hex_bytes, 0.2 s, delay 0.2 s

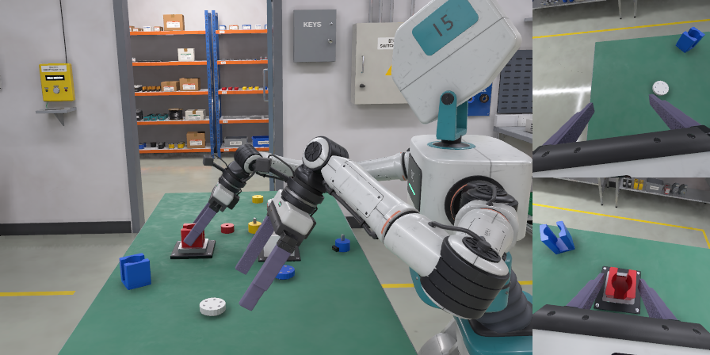R -208 471 1277, -61 79 -1, -1 0 100, 80. L -42 391 811, -54 84 -6, -10 0 99, 128. Base. Camera 521, 0 24 97, 100 2 0

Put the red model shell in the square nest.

8CF7FE67E800800800604800800800800800800000800800800
